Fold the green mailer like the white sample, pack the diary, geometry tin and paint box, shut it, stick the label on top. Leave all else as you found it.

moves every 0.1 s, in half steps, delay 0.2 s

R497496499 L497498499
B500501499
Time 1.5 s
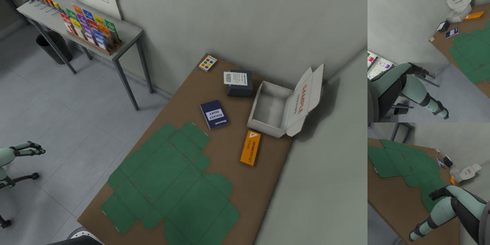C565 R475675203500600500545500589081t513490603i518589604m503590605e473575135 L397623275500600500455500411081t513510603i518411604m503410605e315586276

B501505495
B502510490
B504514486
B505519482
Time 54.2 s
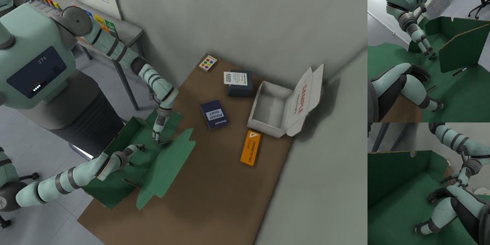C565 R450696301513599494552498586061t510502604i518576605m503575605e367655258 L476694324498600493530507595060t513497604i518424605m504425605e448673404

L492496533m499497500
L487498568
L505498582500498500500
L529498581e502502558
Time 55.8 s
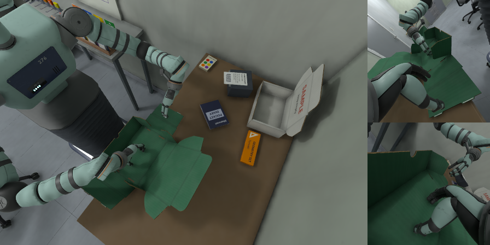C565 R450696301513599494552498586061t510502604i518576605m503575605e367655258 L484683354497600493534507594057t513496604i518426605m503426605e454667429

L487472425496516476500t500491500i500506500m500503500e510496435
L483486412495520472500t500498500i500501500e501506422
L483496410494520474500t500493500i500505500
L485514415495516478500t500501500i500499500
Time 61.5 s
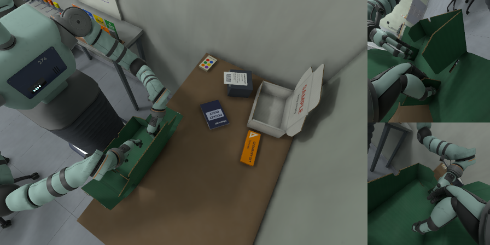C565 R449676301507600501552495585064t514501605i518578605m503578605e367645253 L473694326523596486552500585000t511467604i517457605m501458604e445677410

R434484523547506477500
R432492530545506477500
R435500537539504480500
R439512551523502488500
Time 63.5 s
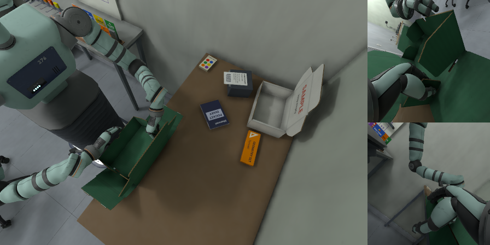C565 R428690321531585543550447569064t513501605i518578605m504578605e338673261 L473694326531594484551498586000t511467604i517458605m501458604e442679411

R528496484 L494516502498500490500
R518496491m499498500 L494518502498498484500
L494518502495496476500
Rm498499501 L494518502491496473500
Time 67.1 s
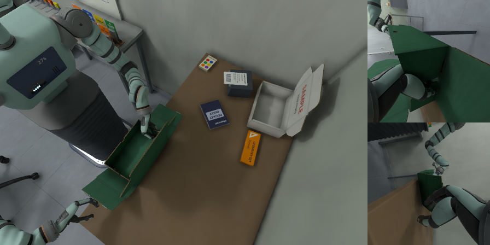C565 R419687248565576502530472591028t513519604i518559605m503560605e320664254 L472695326566572476543491590000t509468604i517458605m501458605e429689417

R508476514 L501512502502500499500
R517454526
R520450533
R521452535
R521454537
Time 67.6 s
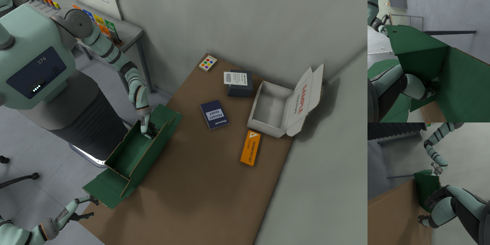C565 R421681251565576502530472591028t513519604i518559605m503560605e321662252 L472695326566571476543490590000t509468604i517458605m501458605e429689417

R523460540
R525464546
R526468548
R528472547
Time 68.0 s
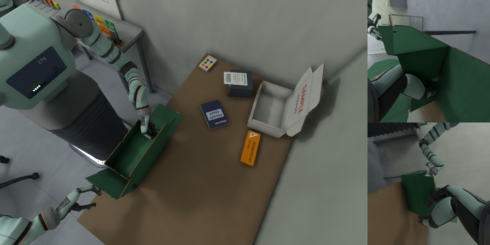C565 R426672259565576502530472591028t513519604i518559605m503560605e324659250 L472695326566571476543490590000t509468604i517458605m501458605e429689417

R529478551
R530488553499498498500
R531498550501498497500
R530510546506496498500m500501501
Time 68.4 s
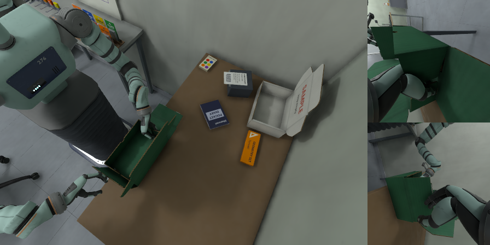C565 R432667270565576502530472591027t513519604i518559605m503559605e331659250 L472695326566571476543490590000t509468604i517458605m501458605e429689417

R527524541507494497500
R523542530507492495500
R514552518505494496500m501500500
R507550512495504504500i500502501m500499500
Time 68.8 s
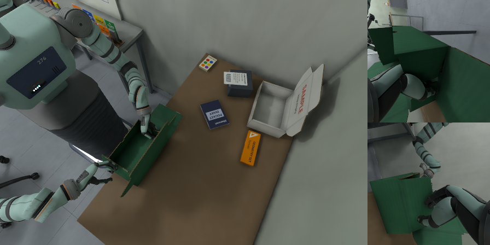C565 R438670279567574507526468591027t513519604i518558605m503560606e336665254 L472695326566571476543490590000t509468604i517458605m501458605e429689417

R505542511486512508500i500502501
R500524506488510507500
hold
Ri501501500
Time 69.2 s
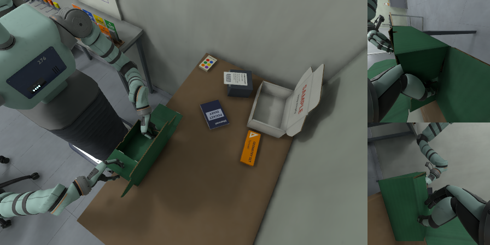C565 R440680282565576502530472591028t513519604i517559605m503560606e336667256 L472695326566571476543490590000t509468604i517458605m501458605e429689417

hold
R503504501498502501500t500502500i501497500m500496499 Lt507472486i499518490m503509495
R503512501493506503500t500505500i501496500m500494499 Lt506476490i499515493m503507497
R503520503488508507500t500500501 Lt506480492i499513494m502506497
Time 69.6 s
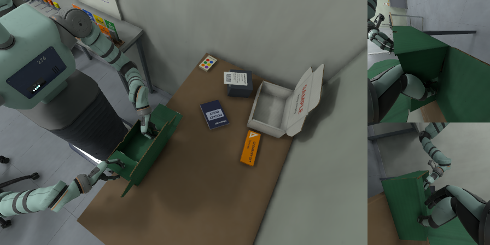C565 R440680282565576501531473591028t513519604i517560605m503559606e336667256 L472695326566571476543490590000t509468604i517458605m501458605e429689417

R505524502485510511500t500499500i501498500m500495500 Lt506481493i499510495
R507526501485512511500i501501500m500496500 Lt505482494i499509496m500504498
R505526502484512509500m500496500 L503506501t505483494i499507496
R503526501484512509500t501504500i500499500m501500500 L504500498t505484495i501507497m500503498
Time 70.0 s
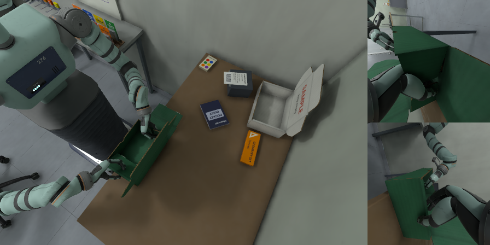C565 R440684282561579491538482591025t512518605i517559605m503553605e337667255 L472695326566571476543490590000t509470604i516459605m504459605e429689417

R502526499486512508500t501509499i500496499m501499499 L504496498500500500500t505485495
R502524499487512510500t502513498i500493499m500497499 L504492498t504486495i500507497
R505518496493510520500t502513497m500495498 Li499507497
R506512493502508532500i500495499 L500496500t502487496m500503499
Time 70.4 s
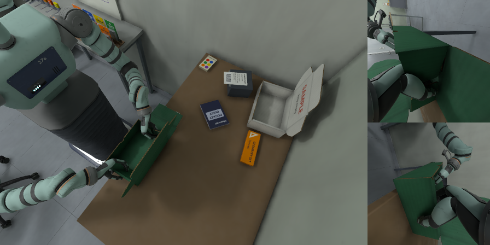C565 R441689282554581477546494588023t512519605i518557605m504553605e339667256 L472695326566572476543490590000t511469605i518458605m504458605e430689417

R507512495506506536500t502509498i499496499m500495499 Lt501487496
R505512496506506536500
R506514498506506536500
R504514498505504535500t501507499i500498500
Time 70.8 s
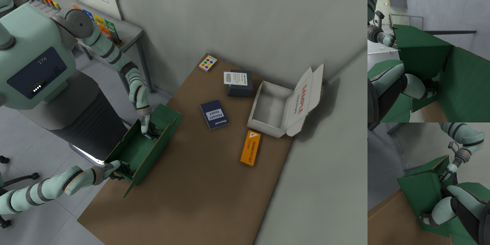C565 R442693281534591475551504586013t512525603i517551604m503549604e349661254 L472694325566572476543490590000t511469605i518458605m503458605e430688416

R500506500502502521500m500497500
R498502501500502506500t501507499i500498500
Rt501508498m500497499
Ri500498500m500496499
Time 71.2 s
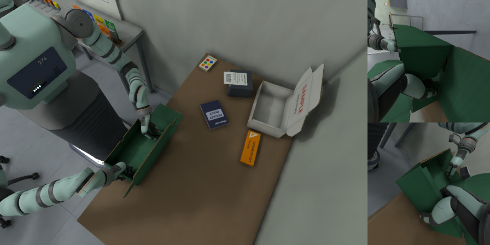C565 R442695280515596477552512585009t512526604i517549604m503547604e355657254 L472694325566572476543490590000t511469605i518458605m503458605e430688417

Rt501508498 Lt500488496
Ri500498499
Rt501511497i500497499m501496498
R500498500504500498500t503520492i500491496m501493496
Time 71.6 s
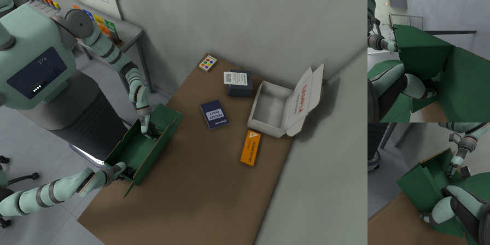C565 R442695280515596478552512585006t512527604i517547604m503546604e355657254 L472694325566572476543490590000t510469605i518458605m503458605e430689417

R499496498509498496500t504527488i500487494m501490495
R499496498511498495500t504527487
R497496499509498496500t503524490i499489495
R497496499509498496500t501518493i497493497m500492496
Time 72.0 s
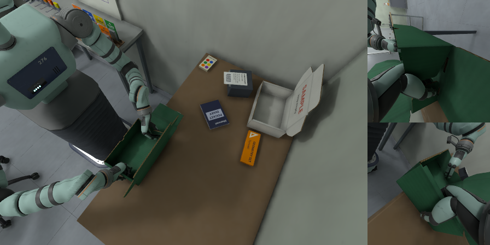C565 R442695280517597483551506586004t513529603i520545603m504546604e354658254 L472694325566572476543490590000t510469605i518458605m503459605e430689417

R497494497509498496500i497492497
R498494496509498496500
R499496498511498495500t502519492i499490495m500491495
R497496499512498497500t503522491i500488494m500489495
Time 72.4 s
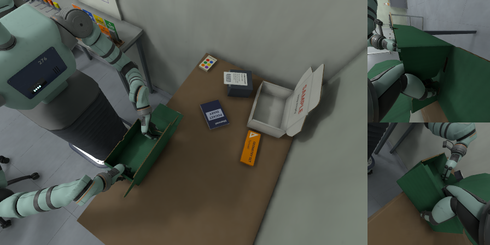C565 R442695280520597490550498587004t512530603i517546604m504546605e352659254 L472694325566572476543490590000t510469605i518458605m503459605e430689417

R497494499509498496500t503524489i500486493m500488494
Rt504525488i500485493
R499498503502500499500t503523490i497487494m503489494 Lt499488496m501504498
Rt502518493i498490496m504490495
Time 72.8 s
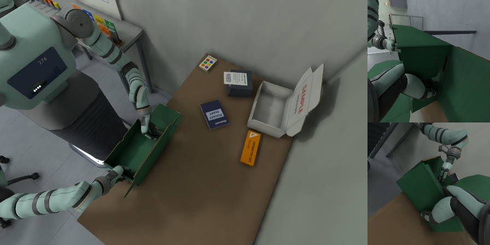C565 R442694279523597497549492587003t512530603i519546604m500546605e351660254 L472694325566572476543490590000t510469605i518458605m503458605e430688417

R499496503t504521491i502488494m503489494
Rt503520492i502489495m500490494
Rt502517494i501491496m500491495
Rt502519493i500490495m501490495
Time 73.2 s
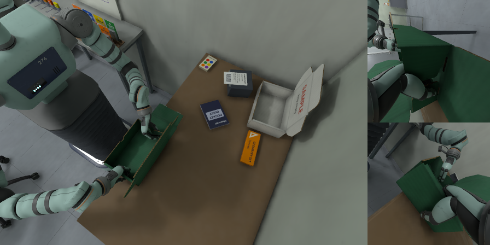C565 R442694279522597497549491587004t512530603i516546604m503546605e351661254 L472694325566572476543490590000t510470605i518458605m504459605e430688417

R497496503t502517493i499491495m502491495
hold
Ri500491496
hold
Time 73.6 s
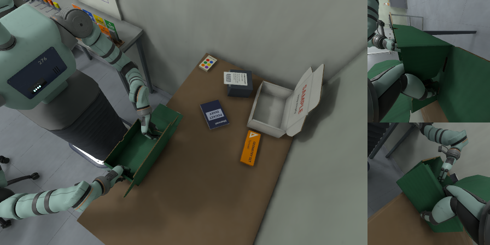C565 R441694280522597497549491587004t513529604i517546603m504546605e351661254 L472694325566572476543490590000t510470605i518458605m504459605e430688417

hold
R500496500494500491500t500513496i499493497m499492496 Lt500494498i499504499m500502499
R500496500488500481500t500510497i500495498m499493497 Lt501500500i500501500m500501500
R501496502485502478500t500507498i500496498 Lt500501500i500499500m500499500
R501498502485502478500t500506499i500497499m500494497 Lt500501500i500498500m500498500
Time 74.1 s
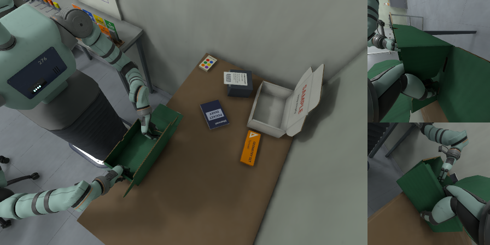C565 R442694279527596494548492587004t513529604i517546604m504546605e349662255 L472694325565572476543490590000t510470605i518458605m504459605e430688417

R500498500485500478500i500498499 Lt500501500i500497500m500497500
R500498500485500478500t500505499 Lt500502500i500496500m500496500
R500498500485502478500m500495497 Lt501507499i500491500m500490500
R501500502485502480500i500499500 Lt502507499i500490500
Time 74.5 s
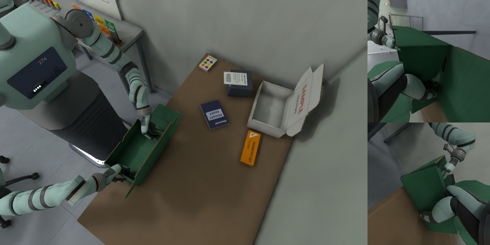C565 R443694279542589483548494588006t513528604i518546604m504546606e343666256 L472694325565572476543490590004t510472605i518456605m504456605e430688416

R501504502487502484500 Lt503505499i500490500
R499512503489502489500t498507497 Lt502501500i500492501
R498516501491504495500t498508497i500498499 Lt501498500i500494501m499499500
R498518501490504497500t498509497i500499499 Lt501497500i500497500
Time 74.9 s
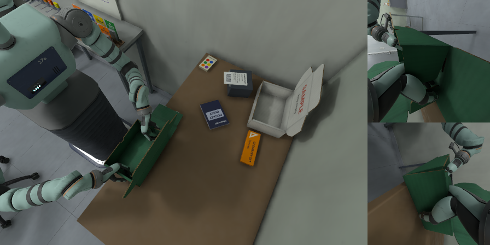C565 R443694279552581474549497587006t514527605i518546604m504545605e340669258 L472694326566572476543490590019t512479604i518447604m504447605e430688417

R500522500488504498500t500511497i500498500m499497499 Lt501493499i500502500m500502500
R500524500488506498500 Lt501490498i500506499m500503499
Lt501490498i500507499m500503499
Lt500493498m500502499
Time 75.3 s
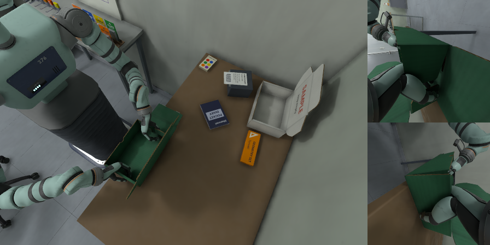C565 R443695279549580467552503585006t513527604i518546604m504546605e342670259 L472694326566572476543490590015t513475604i518445605m504448605e430688416

Lt499506502i500497501m500497501
Lt499509502i500496501
Lt499510502
Lt499506501e479510485
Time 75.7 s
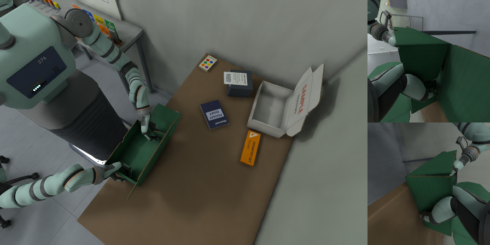C565 R443695279549580466553504585006t512528604i518546604m503546605e342670259 L472694326566572476543490590010t513471604i518449605m504448605e430688416

Le459520467
Lt500501500e452520461
Lt500498500e466514471
hold
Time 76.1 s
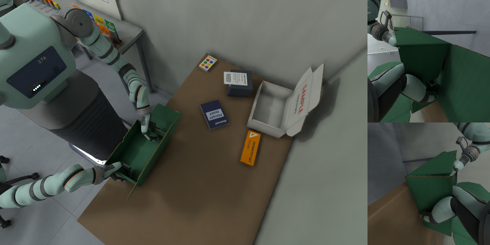C565 R443695279549580466553504585006t512528604i518546604m503546605e342670259 L472694326565572476543491590019t512479605i518446605m504447605e423692411

Lt501497500
Lt501497500
hold
hold
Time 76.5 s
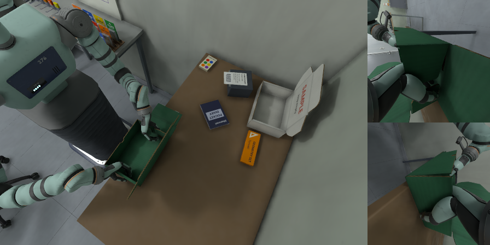C565 R443695279549580466553504585005t512528604i518546604m503546605e342670259 L472694326566572476543490590017t512476605i518446605m504447605e421692409

R499508498t501508498 Lt500500499i500498500m500498500
R497498499t500503499i500500499m500499499 Lt500506499i500494500m500494500
R497490499t500499500i500501500m500501500 Lt500507499
R498482501t500499500i500501500m500501500 Lt500507500
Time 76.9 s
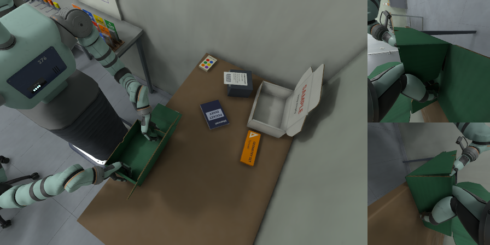C565 R443695279549580466553504585006t513528604i518546604m503546605e342670258 L472694326566572476543490590017t513475605i518445605m504445605e421692409

R499484503498500496500t500498500i500502500m500502500 Lt500503500
R497486503t500498500i500502500m500502500 L499490503t500500501
R493462505t500495500i500505501m500506500e504490494 L499460503t500499500e535484505
R490432506t500492500i500510501m500511500e508476484 L500430504t500499500e551474503
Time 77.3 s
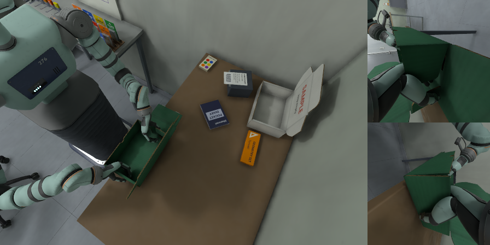C565 R443693279550579465553504585010t513525604i518548604m503548606e341669258 L472694325566572476543490590029t513482604i518441605m504441605e421692409

R488418507t500495500i500509501e512464478 L503428518497502497500e538480504
R492424512503498501500 L507442538491502495500
R512454534513496510500i500503500 L515466567488502492500
R533488555524492521500m501501500 L521492593484502487500e473514587
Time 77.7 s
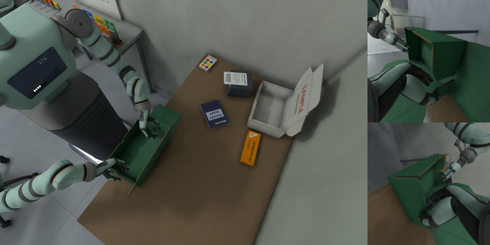C565 R441678280551579465553504585026t513519604i518557605m503558606e343662253 L473681328567570474544491589028t513481604i518441605m504441605e429689412

R543510562530490527500 L521506604481504484500e449518598
R541522557530490525500 L512512603481504484500e436516597
R526540537519494514500 L483524591481502486500e410516586
R510556520 L454536577484502487500e384514575
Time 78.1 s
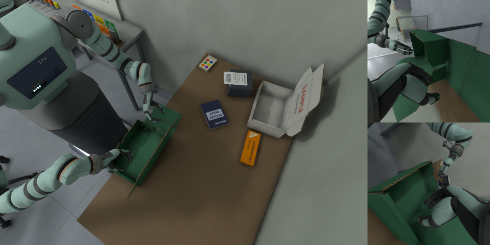C565 R448677291539591483548496588028t513519604i518559605m504560606e358660256 L477679348572559464546498589028t513481604i518441605m504441605e420692433

R501562508 L435542570484502487500e369506566
R496562502 L431548563484502487500e366494559
R498546501 L437556556487504488500e378482550
R500524500 L450564546487504490500e400476536
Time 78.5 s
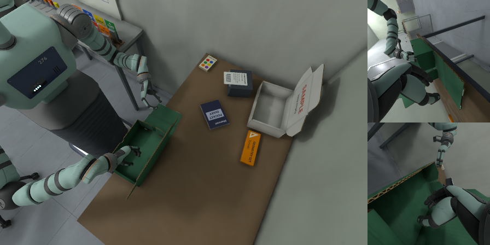C565 R451690296535593489546493588028t513519604i518559605m504560606e358667261 L467687364577547456547506588028t513481604i518441605m504441605e392693449

R500516500 L478574526491502493500e443486513
R498514501 L506574504e487504490
R499514498 L529552486501500497500
L542528476
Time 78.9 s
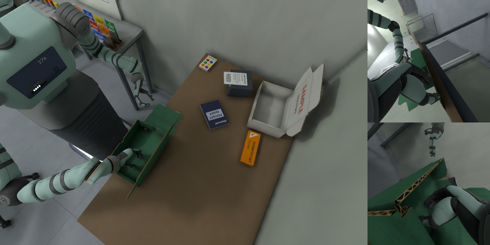C565 R450695296536593488547493588028t511519604i518559605m504560606e357669263 L459702372578538451549510586028t513481604i518441605m504441605e378690453

Rt504500501 L546510475
L542500476
Rt504500501i500501501 L526496485
Rt505500501
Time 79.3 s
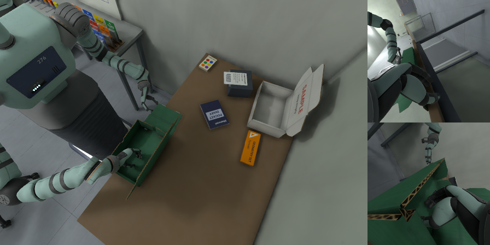C565 R450696296536593488547493588028t510519604i518559605m504560606e357669263 L468708368579537451550509586028t513481604i518441605m504441605e387693448

hold
Rt506500501
L500494500
L505472502499502503500
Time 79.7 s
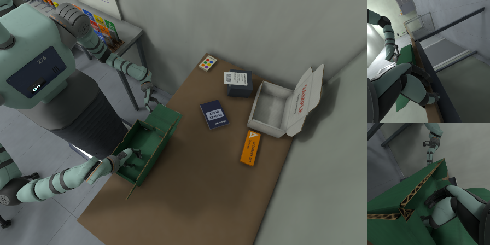C565 R450695296536593488547493588028t510519604i518559605m504560606e357669263 L470708367579537451549509586028t513481604i518441605m504441605e389694448

R502514499t507500501 L510446503500504504500
L510434503502506504500e535490518
L509432501502506506500e538490515
Rt508499500 L506432493501504508500e547490513
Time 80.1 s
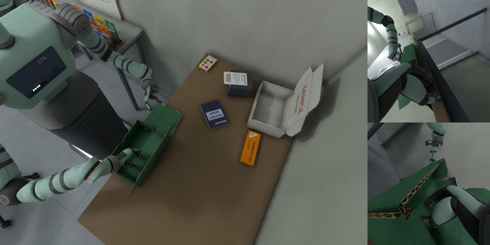C565 R450695296536593488547493588028t511519605i518560606m504560606e357668263 L471700367577539449551510585028t513481604i518441605m504440605e394692451

L503434486499504509500
Ri500501500 L501434480499506509500
Rt509500500 L498438473502508510500
Ri500501500 L492444464503508512500
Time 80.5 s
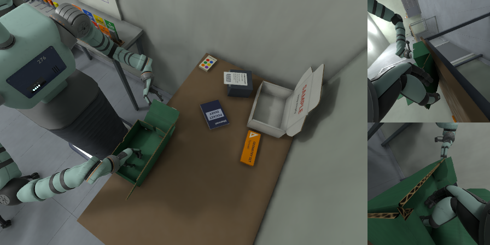C565 R451695296536593488547494588028t511519604i518559606m504560606e357668263 L472686365572544447554512583028t513481604i518441605m504441605e405689453

L487450458501508513500m499499500e561490480
Rt509500501 L486454454502508514500e558492472
Ri501501500 L484458450502510514500
Rt510500501 L483466447502510514500
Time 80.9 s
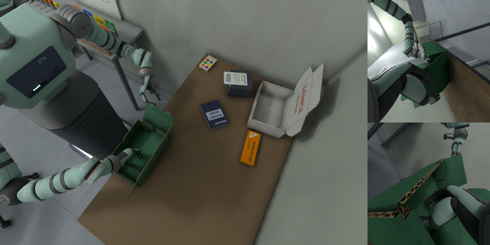C565 R451696296536593488547494588028t511519604i517560605m504560606e357668263 L470675357565551444557516580028t513481604i518441605m503441605e419687450

L485474441502510516500
L488482438503512518500
Ri500500499 L490490437504514520500e548488448
Rt510500501 L495502439503514523500e538492446
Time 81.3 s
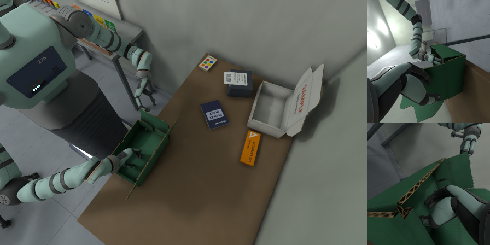C565 R451695296536593488547494588028t512519604i518560605m504560606e357668263 L466668345554559440561522576028t513481604i518441605m503440605e432683441

Ri500499500 L501516444504516524500e532492450
Rt511500501 L513532453504516524500
Rt511500500 L524544464506512519500
L516546476512500508500i500497501
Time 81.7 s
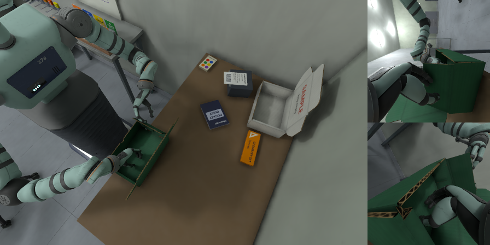C565 R451695296536593487547494588028t512519605i518560605m504560606e357668263 L465671332535569437565531570027t513481604i518443605m503440605e440681430

L503542486518490497500
Rt511499500 L500524494513492495500
Rt512499500 L499506498506496498500
hold
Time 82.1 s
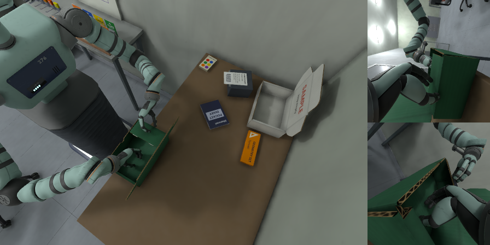C565 R451695296536593487547494588028t512519604i518559605m504560606e357668263 L467680328532576444563527573029t512482604i517440605m503440605e441681427

Ri499500500 Li501500500
L501502497i501503500m501503500
L500510496505496496500i500505500m501505500
L500516496512492493500i500505500m500505500
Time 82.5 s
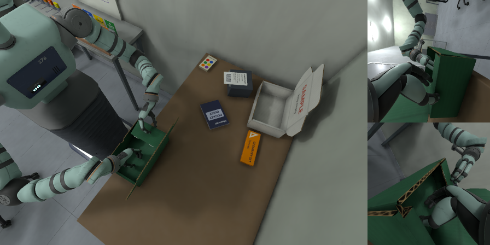C565 R451695296536593488546494588028t512519604i518559605m504560606e357668263 L467680328533577445562526574029t512482604i518440605m503440605e441680427

Rt513499501 L500520494514490492500m500505500
L501522493514488492500t501500500i500500499m500505500
L502524495514488492500m500505500
L502524495514488492500m500505500
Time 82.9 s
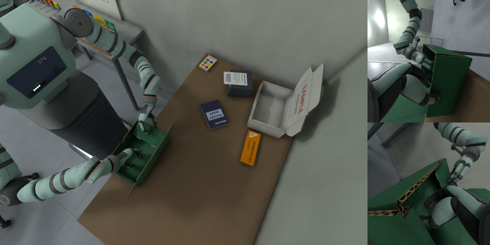C565 R451695296536593487546494588028t512519604i517559605m504560606e357668263 L467684327540579453559517579026t512483604i517443606m503446605e441681426

L503524497514488492500t500497499i500501500m500501499e491508484
L503524497515490494500t500492499i500504500m500502499
L506520498519492505500t501488498i500506499m500503498
L510514498525492518500i500506499m500504498
